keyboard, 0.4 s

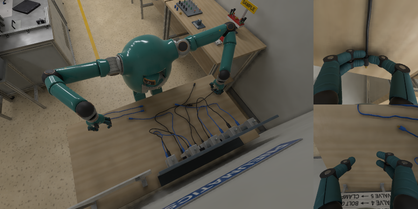R -304 798 270, 0 100 -1, 92 0 40, 50, tips 0 -34 146, 12 33 147, -12 33 147. L 500 972 650, 13 99 11, -62 0 78, 6, tips 0 14 129, 12 -8 130, -12 -10 131. Base. Camera 974, 2 88 47, 100 -2 0

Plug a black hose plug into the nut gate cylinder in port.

L> a2 r35 s1 e2 x6 thumb 0 -1 0
